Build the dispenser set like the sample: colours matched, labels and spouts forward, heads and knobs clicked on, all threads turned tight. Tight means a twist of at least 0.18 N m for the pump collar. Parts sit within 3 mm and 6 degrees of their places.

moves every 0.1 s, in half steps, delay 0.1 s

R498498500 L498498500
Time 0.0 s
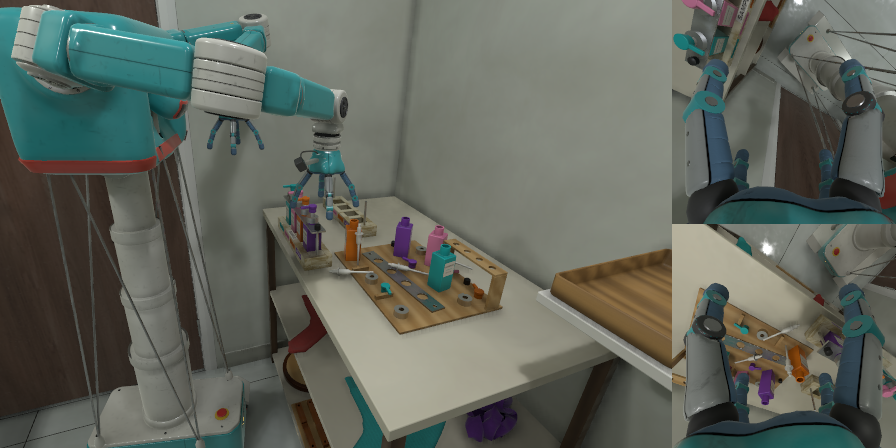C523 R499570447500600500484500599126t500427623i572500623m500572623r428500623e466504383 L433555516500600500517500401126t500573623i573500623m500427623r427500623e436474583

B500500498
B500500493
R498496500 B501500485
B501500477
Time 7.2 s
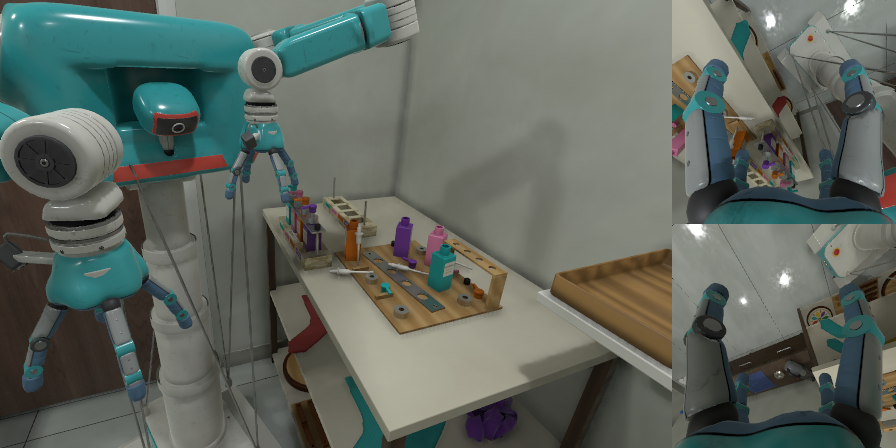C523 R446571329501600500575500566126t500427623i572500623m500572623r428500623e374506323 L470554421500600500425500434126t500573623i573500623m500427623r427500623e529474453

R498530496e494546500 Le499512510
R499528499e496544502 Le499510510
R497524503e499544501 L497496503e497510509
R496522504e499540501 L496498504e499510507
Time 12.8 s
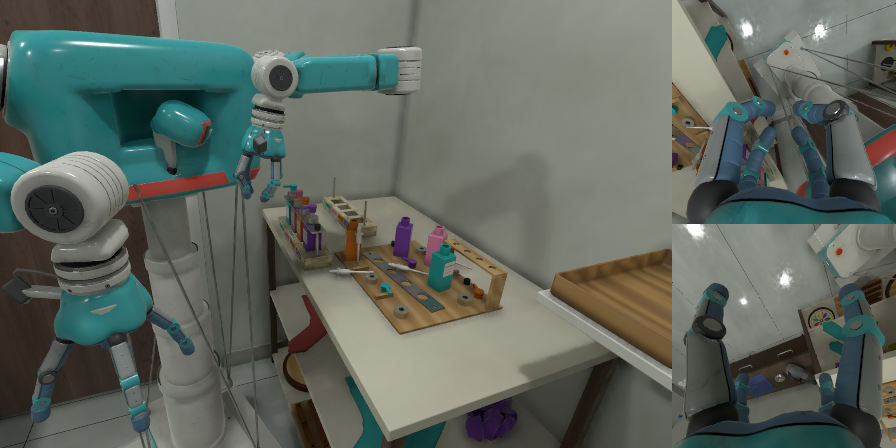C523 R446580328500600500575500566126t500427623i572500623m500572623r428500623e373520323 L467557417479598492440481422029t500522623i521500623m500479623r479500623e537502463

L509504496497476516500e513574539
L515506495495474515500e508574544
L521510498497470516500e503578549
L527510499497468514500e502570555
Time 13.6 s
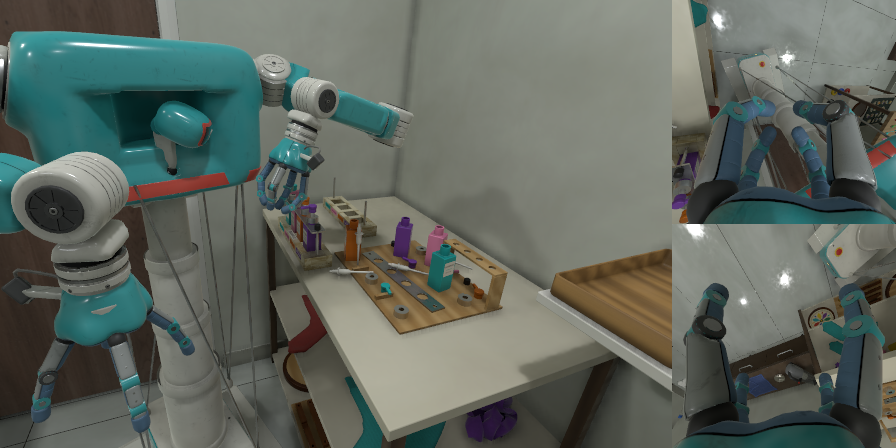C523 R446580328500600500575500566126t500427623i572500623m500572623r428500623e373520323 L479563417466591476488470405029t500522623i521500623m500479623r479500623e537533486

L552528526504458509500e476554575
L557530533507456507500e474550579
L558532541509456506500e468544577
L558534547511456504500e465536579
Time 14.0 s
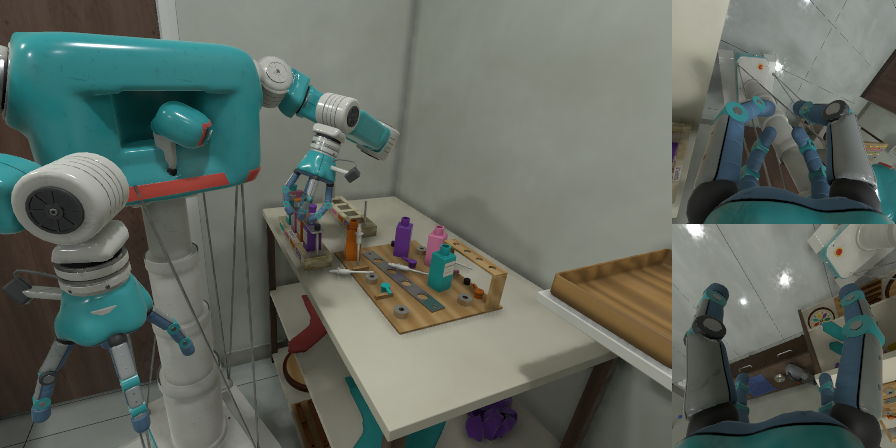C523 R446580328500600500576500566126t500427623i572500623m500572623r428500623e373520323 L491570424470590470521476405029t500522623i521500623m500479623r479500623e531545504

L559534555512456502500e463528579
L558534563514458501500e461522578
L555532569516460499500e460516574
L550532572517460497500e460508572
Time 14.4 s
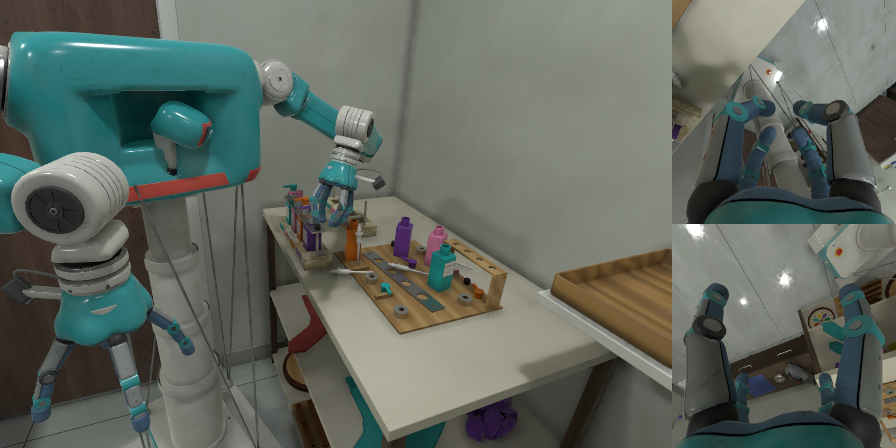C523 R446580328500600500576500566126t500427623i572500623m500572623r428500623e373520323 L505578437478593471551486415029t500522623i521500623m500479623r479500623e523549521

L547530578517460497500e459504570
L543524579517464497500e460498566
L538520580517466495500e461494560
L532518579517468495500e464488554
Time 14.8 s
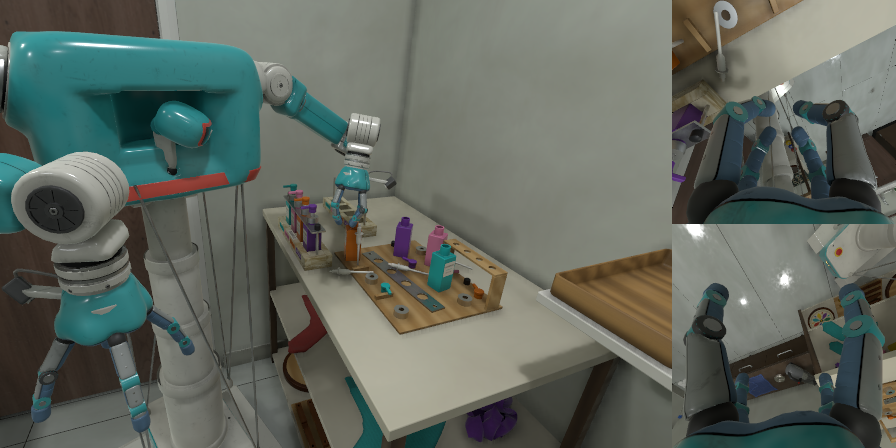C523 R446580328500600500575500566126t500427623i572500623m500572623r428500623e373520323 L515584455488597479573494432029t500522623i521500623m500479623r479500623e514549536

L529514576517472495500e467488549
L525510574517474495500e468486543
L522508567517476495500e473484538
L518504560515480495500e476484532
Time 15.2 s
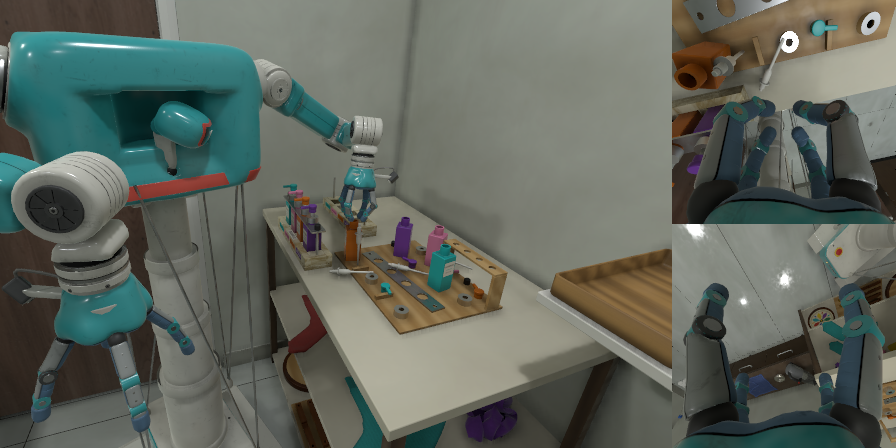C523 R446580328500600500576500566126t500427623i572500623m500572623r428500623e373520323 L521587471495599490585499448029t500522623i521500623m500479623r479500623e507546546

L514502555513482494500e479486529
L511500549511484496500
L509498540509488496500
L506498532507492497500
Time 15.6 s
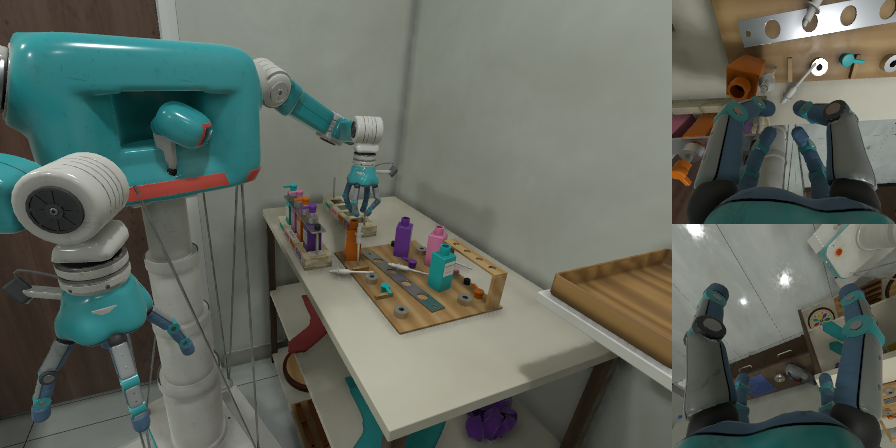C523 R446580328500600500576500566126t500427623i572500623m500572623r428500623e373520323 L524588482499600498591500458029t500522623i521500623m500479623r479500623e502543552

L504498521506494499500
L502498513504496499500
hold
hold
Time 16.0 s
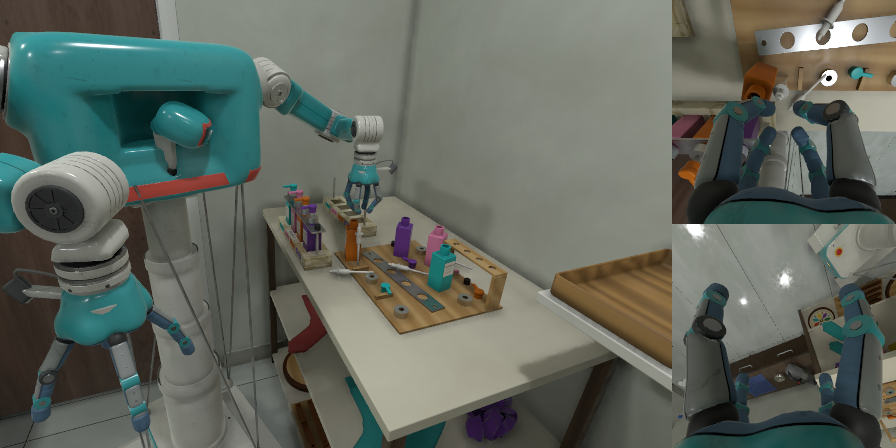C523 R446580328500600500575500566126t500427623i572500623m500572623r428500623e373520323 L524588485500600501592500461029t500522623i521500623m500479623r479500623e501542553

hold
hold
L500504502498500500500
L499512504
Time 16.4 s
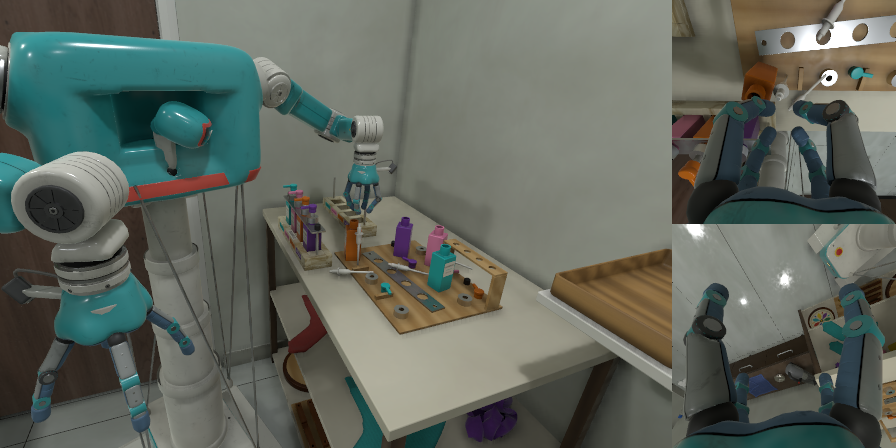C523 R446580328500600500576500566126t500427623i572500623m500572623r428500623e373520323 L524589485500600500592500461029t500522623i521500623m500479623r479500623e501542553

L499526508494500499500
L499538508492500499500
L499542508492500499500
L499542504492500499500
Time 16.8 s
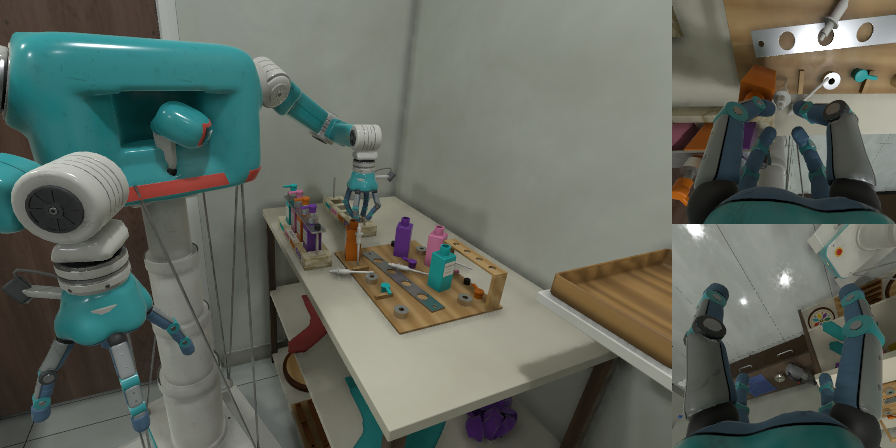C523 R446580328500600500576500566126t500427623i572500623m500572623r428500623e373520323 L524596487501600495592498461029t500522623i521500623m500479623r479500623e495544556

L498536502
L498528500
L500516498
L500508498
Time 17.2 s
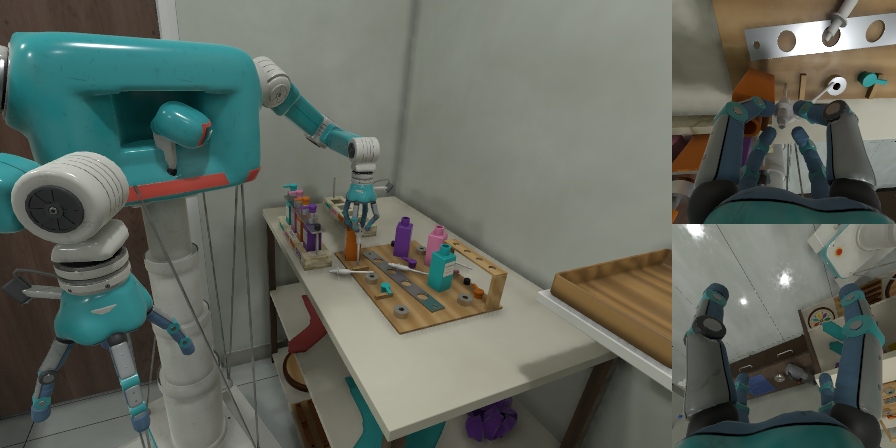C523 R446580328500600500575500566126t500427623i572500623m500572623r428500623e373520323 L524603487501600494592497461029t500522623i521500623m500479623r479500623e493547555

hold
hold
hold
Lt500496500i496500500m500504500r504500500
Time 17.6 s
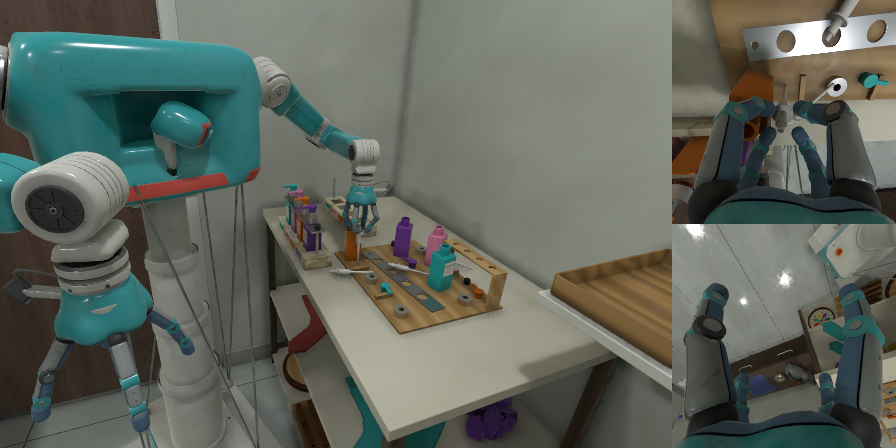C523 R446580328500600500575500566126t500427623i572500623m500572623r428500623e373520323 L524604487501600494592497461029t500522623i521500623m500479623r479500623e492547555

hold
Lt500496500i495500500m500505500r505500500
Lt500496500i495500500m500505500r505500500
Lt500496500i495500500m500505500r505500500
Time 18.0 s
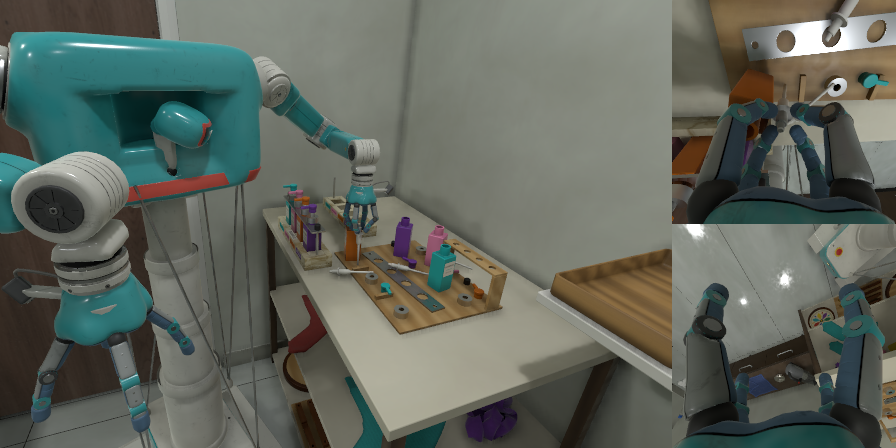C523 R446580328500600500575500566126t500427623i572500623m500572623r428500623e373520323 L524604487501600494592496461020t500517623i517500623m500483623r483500623e492547555

Lt500496500i495500500m500505500r505500500
Lt500496500i495500500m500505500r505500500
Lt500496500i495500500m500505500r505500500
Lt500496500i495500500m500505500r505500500
